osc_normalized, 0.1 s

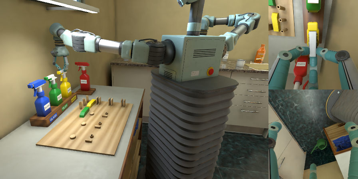R 307 -388 311, 0 0 -100, 0 100 0, 142, tips 0 -82 147, 71 41 147, -71 41 147. L 515 608 233, -2 1 -100, 2 100 1, 13, tips 0 15 146, 14 -8 146, -10 -5 145. Base. Camera -602 640 494, 83 -42 -36, -44 -90 2

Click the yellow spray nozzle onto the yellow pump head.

[0.000, 0.000, 0.000, 0.000, 0.000, 0.000, -1.00, 0.000, 0.000, 0.000, 0.000, 0.000, 0.000, 0.000, 0.000, 0.000, -0.020, -0.008, 0.051, 0.000, 0.002, -0.048, 0.76, 0.000, 0.009, 0.001, 0.014, -0.009, 0.002, -0.010, -0.005, 0.001, 0.000, 0.000, 0.000]
